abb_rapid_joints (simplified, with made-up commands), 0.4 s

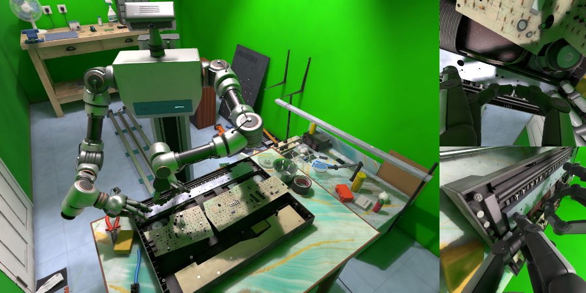R joints 16 16 -8 91 -112 91 94, 512 -104 66, 3 78 -63, -20 62 76, 0, tips 0 26 136, 23 9 156, 0 34 156, -23 9 155. L joints 79 15 -97 93 -104 79 31, 466 -3 80, 6 -1 -100, 64 -77 5, 1, tips 0 12 128, 23 -94 136, 0 -7 130, -23 -101 131. Torso joints 650. Base. Camera 1162 116 882, -79 11 -61, 13 99 0
T_ROB_R: MoveAbsJ [15.8,16.2,-7.9,90.5,-111.7,91.2,94.3], v10, fine, tool0;
T_ROB_R: g_MoveTo 0.0;
T_ROB_R: Set_thumb [0.0,26.3,135.7];
T_ROB_R: Set_index [23.0,8.6,155.5];
T_ROB_R: Set_middle [0.0,34.2,155.9];
T_ROB_R: Set_ring [-23.0,9.1,155.2];
T_ROB_L: MoveAbsJ [79.2,14.6,-97.4,93.2,-104.4,79.4,30.7], v10, fine, tool0;
T_ROB_L: g_MoveTo 1.2;
T_ROB_L: Set_thumb [0.0,12.3,128.4];
T_ROB_L: Set_index [23.0,-94.4,136.2];
T_ROB_L: Set_middle [0.0,-6.6,130.4];
T_ROB_L: Set_ring [-23.0,-100.6,130.8];
Set_torso [649.6];
Set_base [0.0,0.0,0.0];

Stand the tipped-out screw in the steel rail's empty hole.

T_ROB_R: MoveAbsJ [15.7,16.2,-8.0,90.4,-112.1,90.9,93.9], v10, fine, tool0;
T_ROB_R: Set_thumb [0.0,31.9,130.5];
T_ROB_R: Set_index [23.0,-5.2,151.3];
T_ROB_R: Set_middle [0.0,22.5,154.8];
T_ROB_R: Set_ring [-23.0,9.0,155.2];
T_ROB_L: MoveAbsJ [83.3,11.2,-102.0,100.2,-115.9,81.0,32.9], v80, fine, tool0;
T_ROB_L: g_MoveTo 0.0;
T_ROB_L: Set_thumb [0.0,9.7,127.2];
T_ROB_L: Set_index [23.0,-95.1,135.4];
T_ROB_L: Set_middle [0.0,-4.0,129.1];
T_ROB_L: Set_ring [-23.0,-100.7,130.7];
Set_base [-0.1,-0.1,0.0];
